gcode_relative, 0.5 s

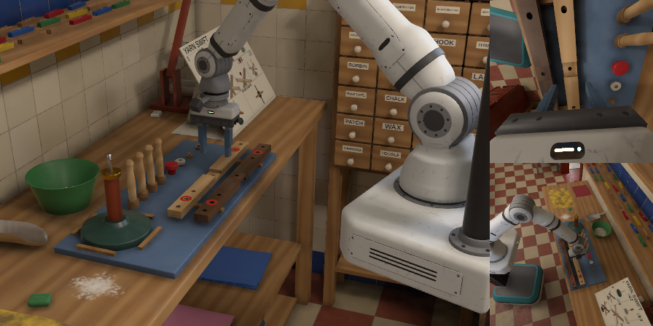R 623 12 892, 0 0 -100, 95 30 0, 54. Base. Camera -372 1139 1539, 57 -71 -41, -78 -62 -1

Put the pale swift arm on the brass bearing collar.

G91 G1 X0.6 Y-5.3 Z-5.5
